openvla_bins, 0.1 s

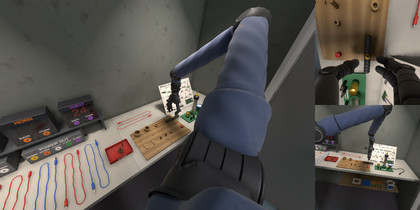R 143 59 1007, 0 83 56, -56 -46 69, 46, tips 0 -35 177, 15 33 178, -15 34 178. Base. Head -57 33. Camera 701, 0 -83 -55

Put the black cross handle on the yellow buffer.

128 128 128 128 128 128 76 128 128 128 128 128 128 128 128 128 128 128 128 128 128
